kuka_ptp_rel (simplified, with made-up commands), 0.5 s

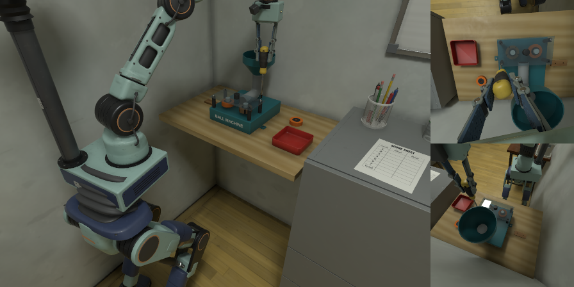R joints 14 37 -24 48 13 98 -34, 549 -245 1099, -3 -1 -100, -4 100 -1, 32. Torso joints 260. Base. Camera -452 -622 1425, 70 43 -57, 50 -86 -2

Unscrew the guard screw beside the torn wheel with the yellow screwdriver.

PTP_REL {A1 -2.95, A2 2.01, A3 -11.62, A4 -0.55, A5 9.02, A6 1.53, A7 57.20}
GRIP(23.1)
